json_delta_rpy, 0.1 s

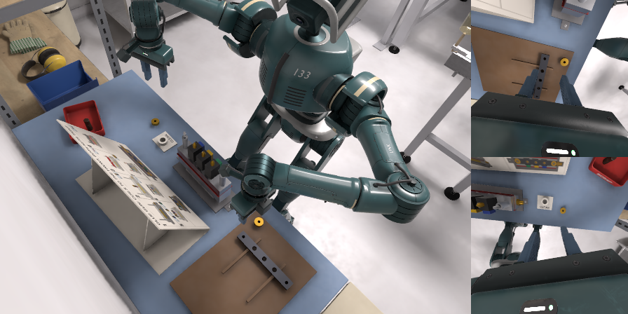R 404 -233 268, 1 0 -100, 34 -94 0, 44. L 442 219 159, 0 1 -100, -100 -1 0, 44. Base. Camera 759 438 984, -41 -38 -83, -74 67 6

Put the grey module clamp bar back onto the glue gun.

{"left": {"position": {"x": 3.1, "y": 18.9, "z": -11.2}}}
